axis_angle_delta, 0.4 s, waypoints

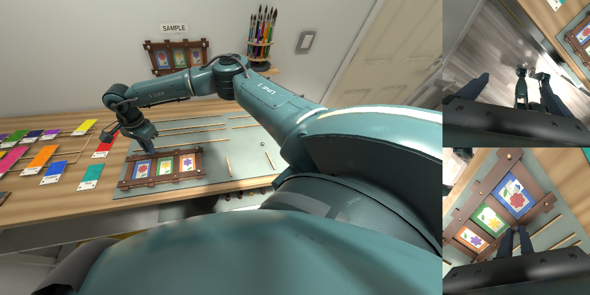R 539 -78 935, 0 -1 -100, 87 49 -1, 15. L 331 251 1129, 0 0 -100, 0 -100 0, 110. Base. Head -40 48. Camera 90 -51 1348, 51 -43 -74, -64 -77 0

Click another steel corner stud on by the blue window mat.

right position: 4.1 6.6 -0.8; rotation: 0.58 -0.45 0.68 0.7; gripper: 0.0
left position: 0.0 0.0 0.0
head: 0.1 -0.1
